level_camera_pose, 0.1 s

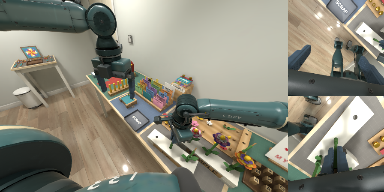R 135 422 221, 0 100 0, -18 0 98, 7. L -99 210 294, 0 100 0, 94 0 -34, 110. Base. Camera 550, 0 62 79, 100 0 0
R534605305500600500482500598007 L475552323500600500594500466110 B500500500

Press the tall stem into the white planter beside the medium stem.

R534605305500600499482501598000 L475553324500600500594500466110
